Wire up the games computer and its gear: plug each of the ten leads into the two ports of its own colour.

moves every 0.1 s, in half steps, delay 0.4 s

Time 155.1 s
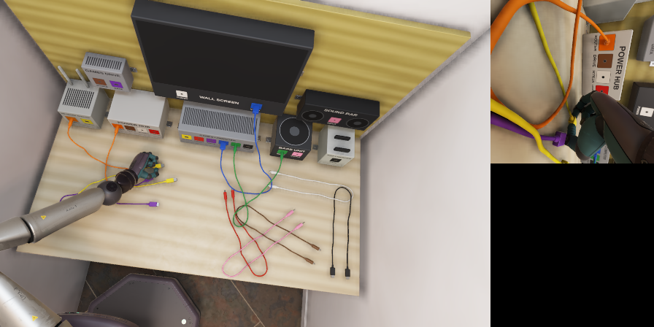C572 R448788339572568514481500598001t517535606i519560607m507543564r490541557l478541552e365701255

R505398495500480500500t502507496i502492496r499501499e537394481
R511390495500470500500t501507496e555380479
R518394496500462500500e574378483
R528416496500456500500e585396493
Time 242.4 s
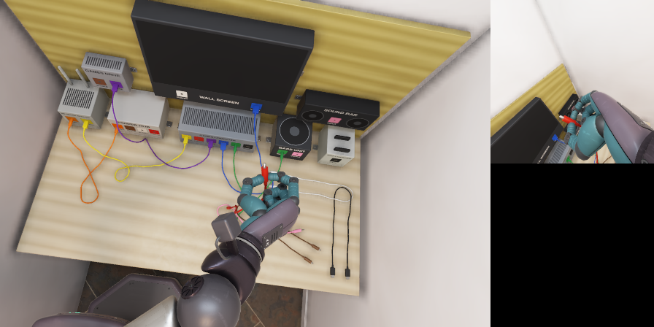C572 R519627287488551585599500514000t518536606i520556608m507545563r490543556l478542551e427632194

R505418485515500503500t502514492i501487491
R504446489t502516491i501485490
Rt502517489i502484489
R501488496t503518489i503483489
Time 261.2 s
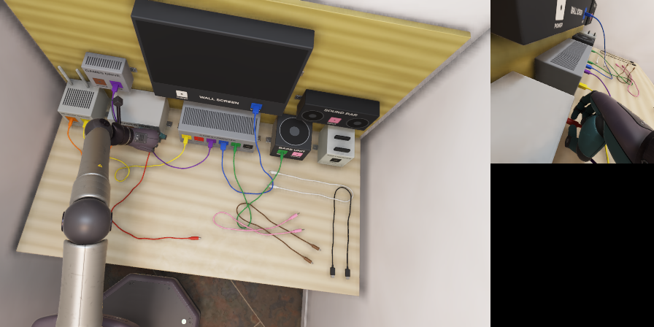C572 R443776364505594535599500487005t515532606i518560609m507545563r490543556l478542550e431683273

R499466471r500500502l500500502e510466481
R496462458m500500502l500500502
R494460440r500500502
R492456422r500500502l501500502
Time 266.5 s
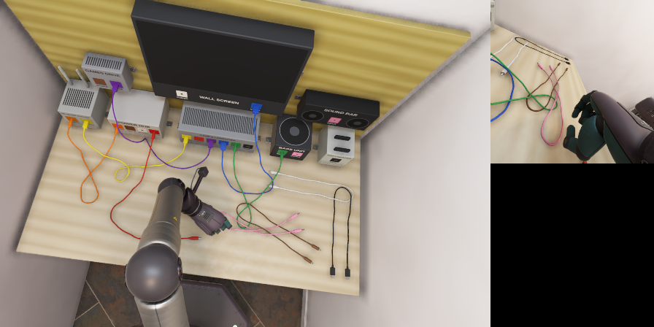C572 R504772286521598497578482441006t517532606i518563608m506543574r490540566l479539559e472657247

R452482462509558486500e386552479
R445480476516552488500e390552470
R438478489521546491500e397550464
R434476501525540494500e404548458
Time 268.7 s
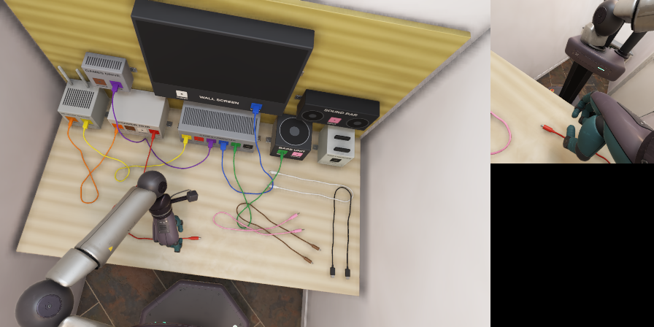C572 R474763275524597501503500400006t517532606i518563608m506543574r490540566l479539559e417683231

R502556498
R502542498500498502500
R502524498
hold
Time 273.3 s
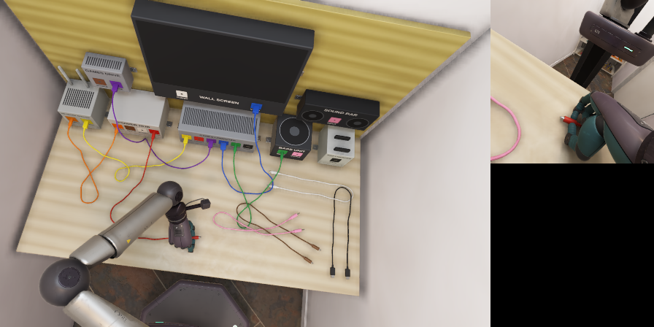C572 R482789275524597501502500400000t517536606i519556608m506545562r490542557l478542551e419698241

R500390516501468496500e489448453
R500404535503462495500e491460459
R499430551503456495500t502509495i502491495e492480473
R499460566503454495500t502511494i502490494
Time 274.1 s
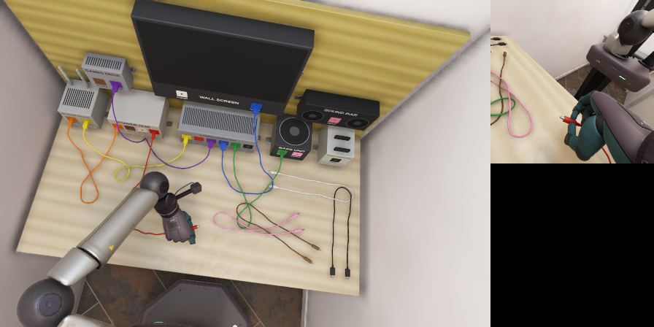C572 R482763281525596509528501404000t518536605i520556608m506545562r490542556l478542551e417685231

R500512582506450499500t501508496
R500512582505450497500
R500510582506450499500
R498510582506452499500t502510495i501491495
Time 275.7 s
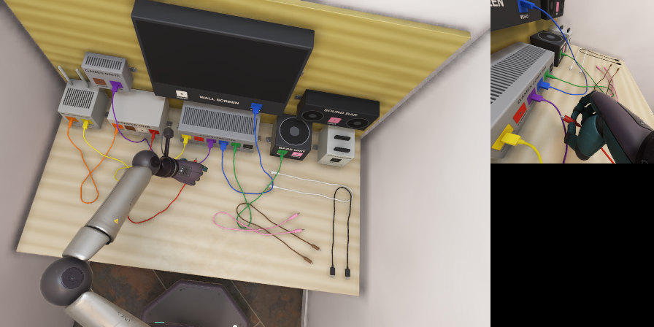C572 R481770336504593536597505478000t518537605i519556607m506545562r490543556l478542551e423691242

Rt501506497i501493496r499500499
R504502507
hold
hold
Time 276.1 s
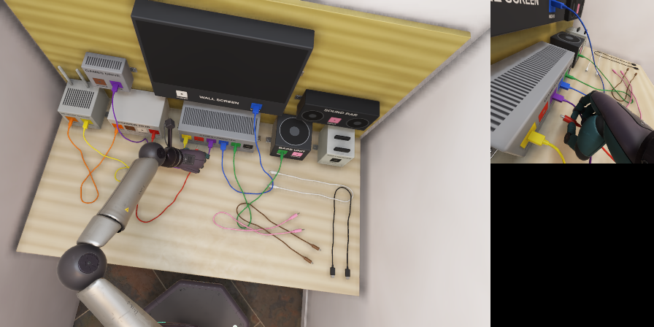C572 R481775348500593537599505487000t518536606i520556607m506545562r490543556l478542551e428695249

hold
hold
hold
hold
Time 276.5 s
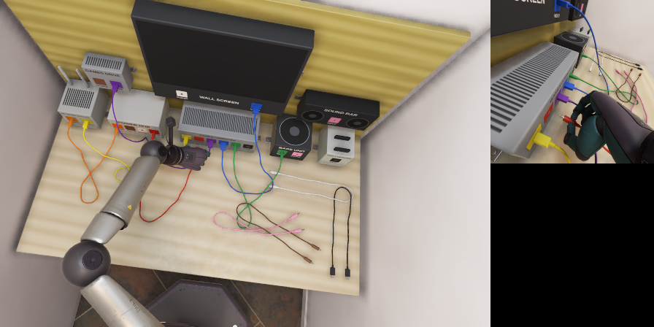C572 R482775349500593538599505488000t518536606i519556607m506545562r489543555l478542550e429697251

R502502510496498501500
R505506521492496502500
R507506529
R507504529494496501500
R502500520
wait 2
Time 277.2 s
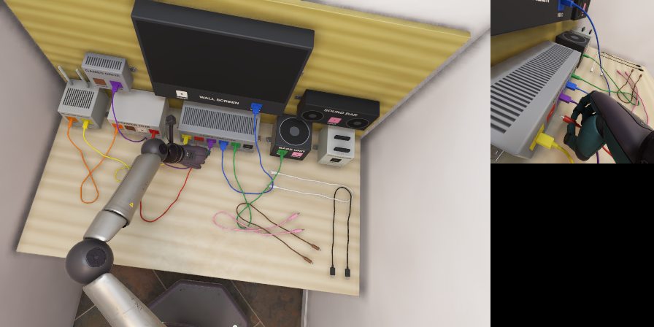C572 R482776351499594535599505489000t518536606i519556607m506545562r489543555l478542550e430698252

hold
hold
hold
hold
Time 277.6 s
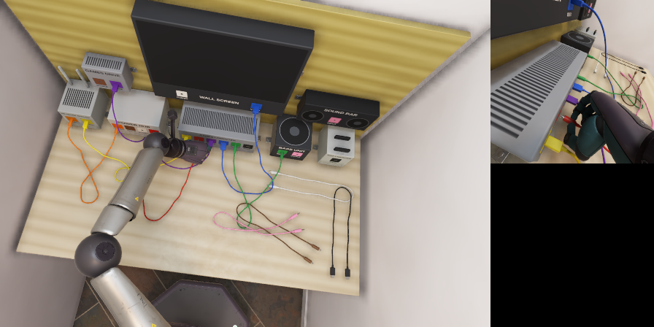C572 R482777355498594534599505490000t518536606i519556607m506545562r489543555l478542550e434699256

hold
R503498503
R502498510502500502500
R504496509504500501500
R502496508
R503496505506500501500t501509495i502492495l500500501
R503498505506500501500t502511494i502490494
R503496503508500500500t502513493i502489493
Rt503514492i503487492l501500500
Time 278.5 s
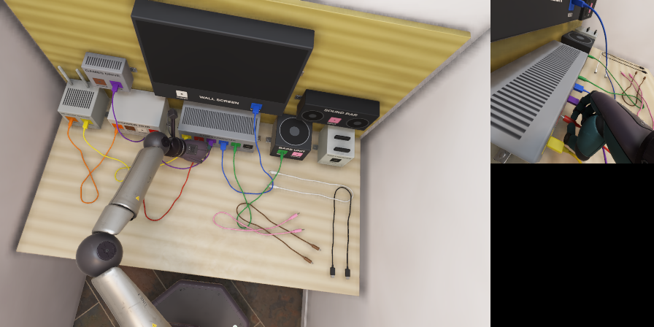C572 R482776356498594534599506490000t518536606i519556607m506545562r489543555l478542550e435700256

R501496504506500499500t503516491i503485490e491510496
R500496502506500499500t502517490i502484488
R502496500506500501500i504485489
R502496500508500500500
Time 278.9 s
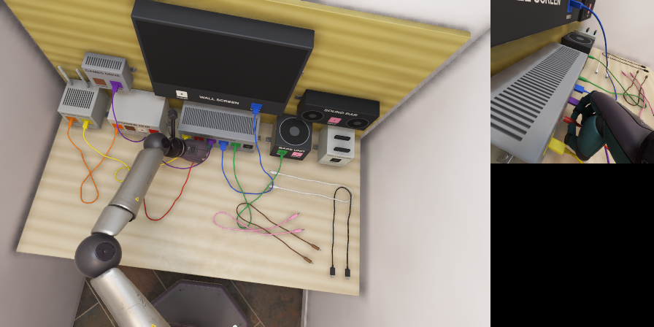C572 R482776356498593537599506490000t518536606i519556607m506545562r489543555l477542551e434700256

R502494502
R502494502508500500500
hold
hold
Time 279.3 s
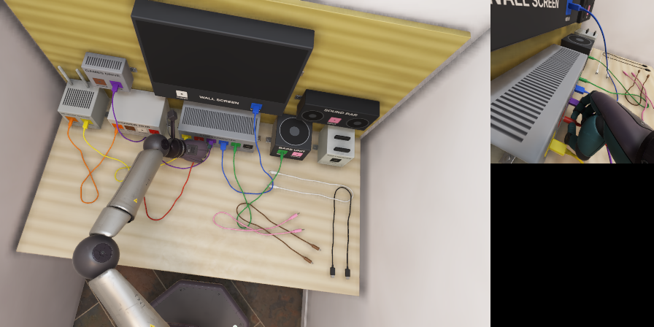C572 R483776357499592540599505490000t518536606i519556608m506545562r489543555l478542551e432701255

R500496500502500500500
hold
R500496500
hold
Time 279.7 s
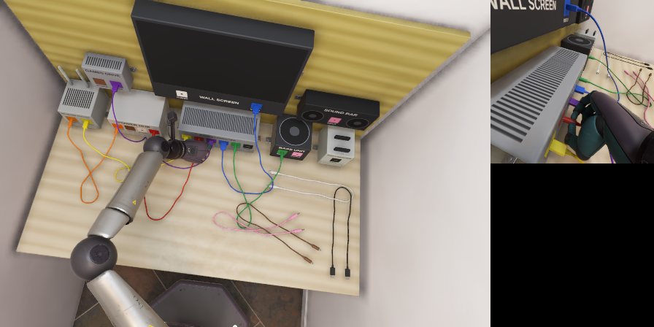C572 R483776357499590543599506490000t517536606i519556608m506545562r489543555l478542551e431701254

hold
R500496502
R501496506502502500500
R500496510
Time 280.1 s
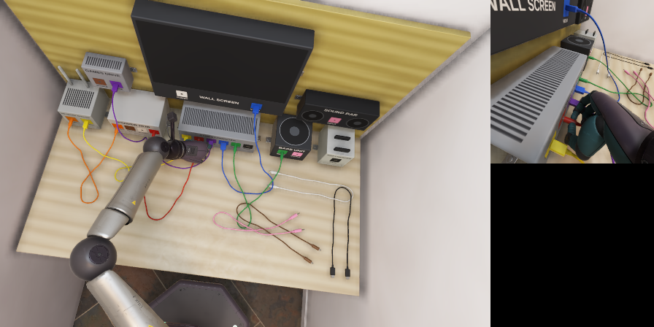C572 R483776357499590544599506490000t517536606i519556608m506545562r489543555l478542551e431701254

R501498512502504500500
R499498513
R499498513
R499498513502502502500
hold
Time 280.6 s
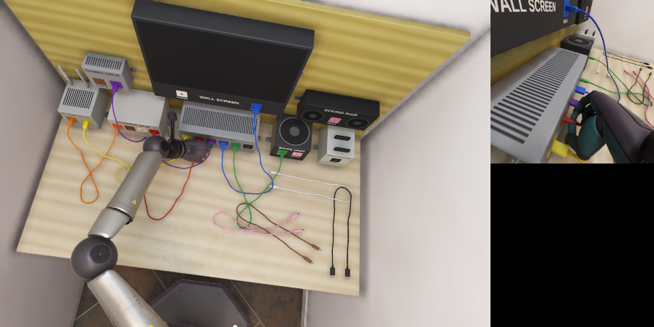C572 R483776358500590544599505489000t517537606i518556608m506545562r489543555l478542551e431702254

Rt505516491i504483488
hold
hold
R501498506t503508496i502491495
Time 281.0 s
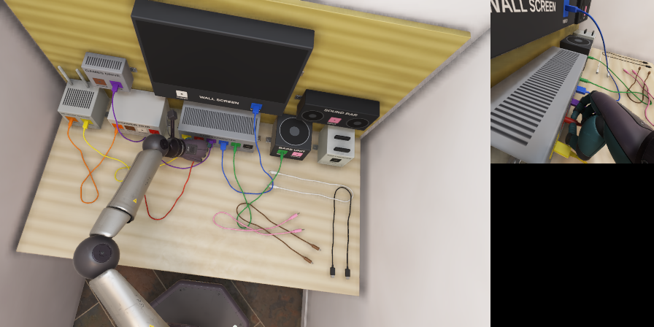C572 R483776359501590544599506487000t516537605i518557608m506545562r489543555l478542551e432703255

R500498502t499500500i500499500
Rt500498500i500502500
Rt500495501i499504500
R502500500t501495500i500504500
R502500498
Rt501495501i499504501
R499500496t502494501i499505501
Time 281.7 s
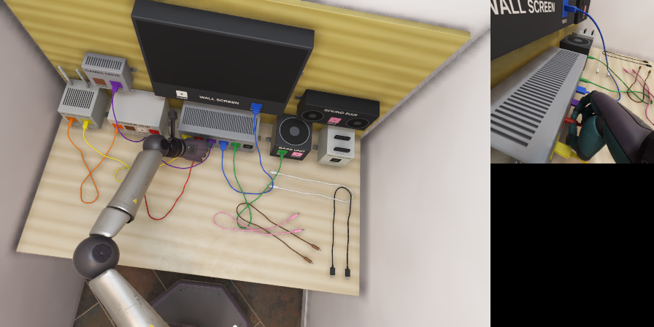C572 R483775359500589545599506487000t515536605i518557608m506545562r489543555l478542551e432702255

R499490488
R499478480t502493501i499506502
R500470463500496500500t502493501i499506502
R502468446500492500500i499502501
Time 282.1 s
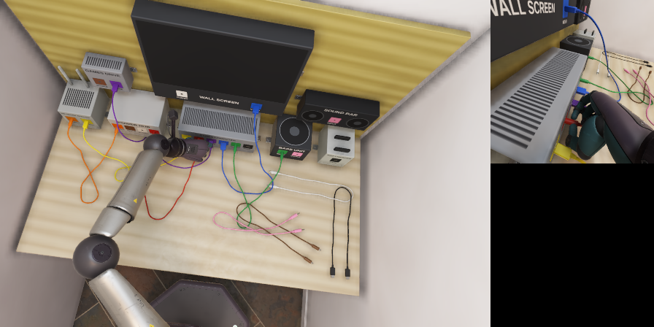C572 R483775359500589545599506487001t515535605i519558607m506545562r489543555l478542551e432702255

R506470419500488500500t500502500m500499505r500498504l501499504
R511470395500482500500i500499499m500499506r500499503l500499503
R522472378498476498500t500503500m500501507r501498506l501498506
R539474374498470498500i500499499m500500506l500500503
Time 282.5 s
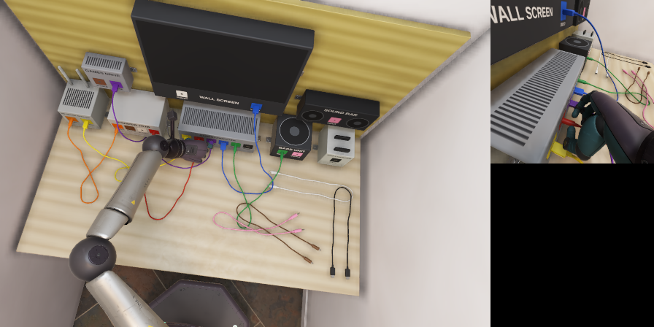C572 R483773357500589545599506488010t517529606i518564608m506545562r489543555l478542551e430699253

R566478384496462499500i500499500m500500505l500500503
R593484403493458497500m500500502r500500502l500500502
R617490426491454498500m500500502r500500502
R628496448491452496500r500500502
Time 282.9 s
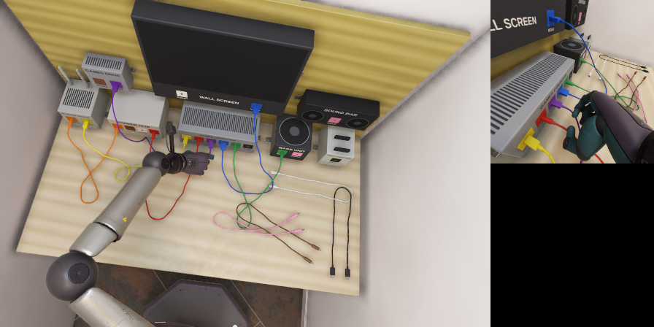C572 R484768342496589545600506497008t517531606i518563608m506544568r490541559l478540554e425687243

R630496466493454495500r500500502l501500501
R626496475493456495500m500500501r500500502
R618496479495458495500
R612496480495460495500l500499501
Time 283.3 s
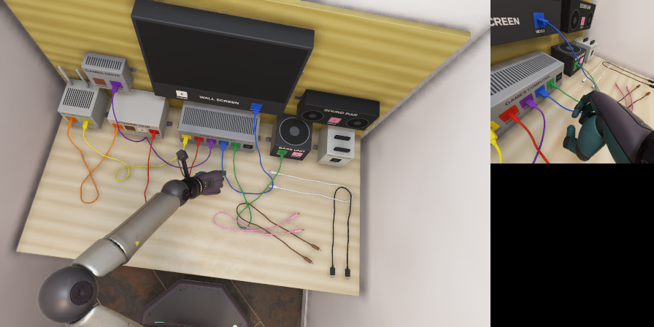C572 R496766326488591540598505518006t517531606i518563608m506544573r490541563l478540558e436667238

R609494483495462495500
R607494484495464495500
R607494484497464495500
R609496481497464495500
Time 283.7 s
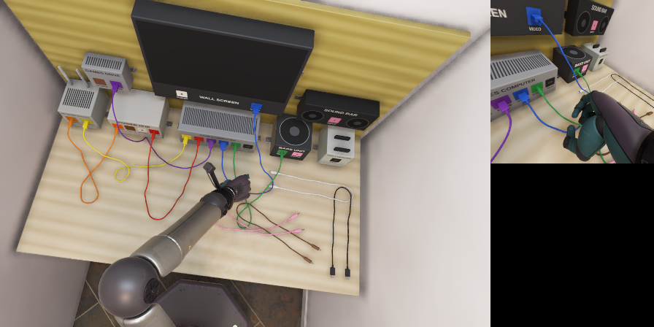C572 R516766321481593532591505542006t517531606i518563608m506544574r490540566l479540559e467653241

R611496481497462495500
R614496480497462495500
R621498481497460495500
R630496478498456492500
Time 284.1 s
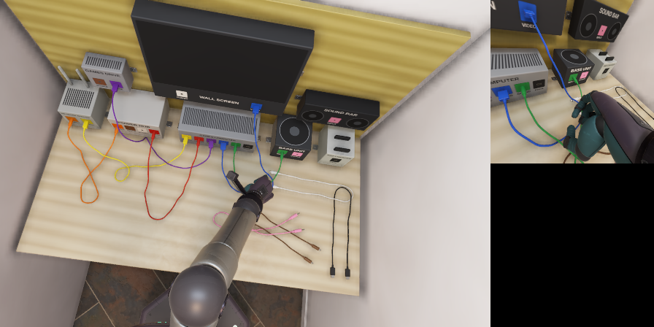C572 R532766318478594524580504560006t517531606i518563608m506544574r490540566l479539560e497649237

R639498479498454492500
R643498478500454492500
R644506484500454492500
R643516488501456494500
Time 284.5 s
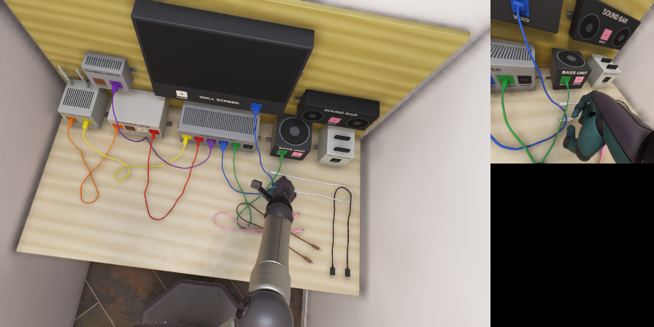C572 R550766315476596516566503575006t517531606i518563608m506544574r490540566l479539560e526654225

R641532497501460494500
R634544504501464496500
R619554510501468496500
R604556513502474498500
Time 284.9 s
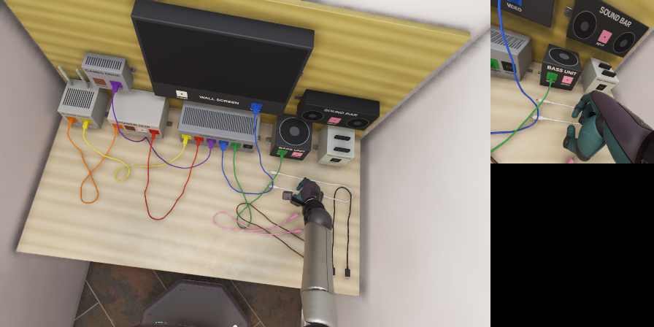C572 R572766312477597509544502590006t517531606i518563608m506544574r490540566l479539560e551670210

R579550513502482498500
R558540509502488498500
R534524507
R517512502
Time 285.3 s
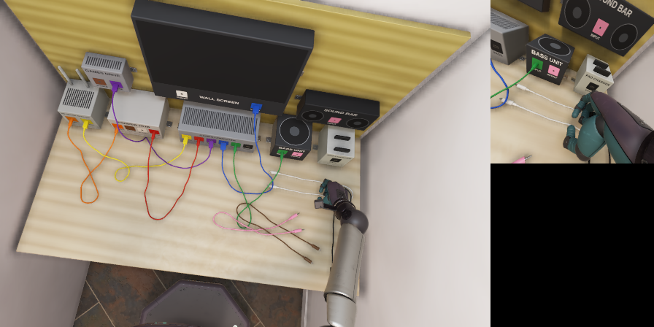C572 R594772313478598504524501597006t517531606i518563608m506544574r490540566l479539560e564693208

hold
R502498500500500500500
hold
hold
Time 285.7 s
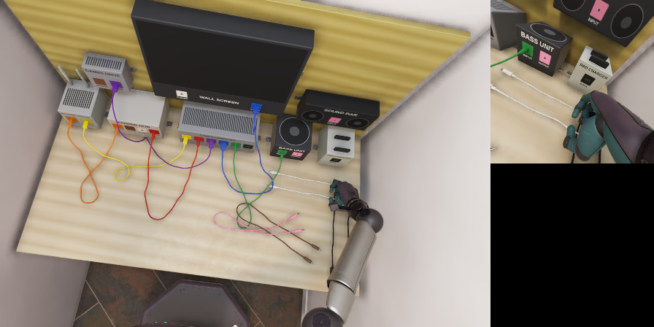C572 R605780315479598503516500599006t517531606i518563608m506544574r490540566l479539560e565708215

R498498498
hold
hold
hold
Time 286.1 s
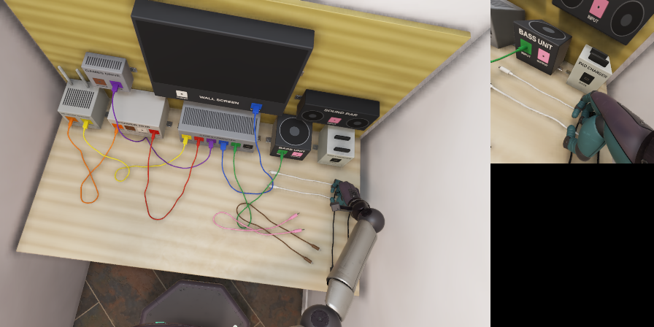C572 R606780315479598503515500599006t517531606i518563608m506544574r490540566l479539560e565709217

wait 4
R496496499
hold
R496496499
hold
hold
R484506504
R471516507
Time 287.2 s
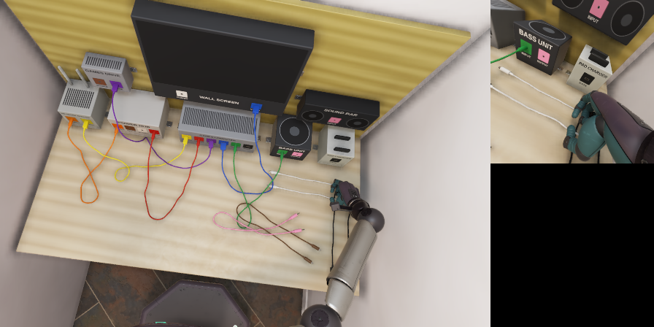C572 R606780315479598503515500599006t517531606i518563608m506544574r490540566l479539560e565709216

R458526512
R454530513500500498500
R461530509
R475528506
R488528501
